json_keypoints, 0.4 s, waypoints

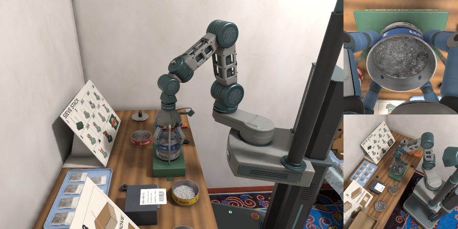R 437 93 927, -1 0 -100, 49 87 0, 96, tips 0 -56 157, 58 0 157, 0 59 157, -57 0 157. Base. Camera 264 956 1529, 16 -87 -47, -98 -19 2
{"arm": {"points": [438.1, 93.1, 1046.6, 408.7, 42.2, 926.8, 466.2, 143.4, 926.3], "thumb": [0.0, -56.4, 156.8], "index": [58.2, 0.0, 157.2], "middle": [0.0, 59.0, 157.4], "ring": [-57.4, 0.0, 157.4]}, "base": [0.0, 0.0, 0.000]}

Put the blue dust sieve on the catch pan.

{"arm": {"points": [437.6, 92.7, 1044.6, 412.3, 48.4, 924.7, 462.3, 136.7, 924.5], "thumb": [0.0, -33.4, 152.7], "index": [21.1, 0.0, 148.2], "middle": [2.0, 22.0, 148.4], "ring": [-22.4, 0.0, 149.4]}, "base": [0.1, 0.0, 0.000]}
